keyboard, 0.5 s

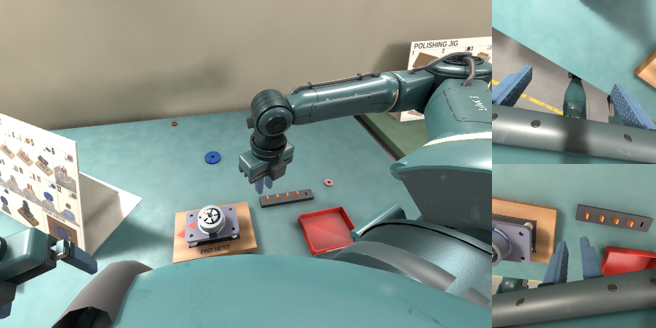R 44 404 292, 1 100 0, 83 -1 55, 18. L -318 373 71, 0 100 -1, 87 0 50, 110. Base. Head -30 48. Camera 527, 0 74 67, 100 0 0

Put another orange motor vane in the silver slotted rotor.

R> d87 f37 w36 e19
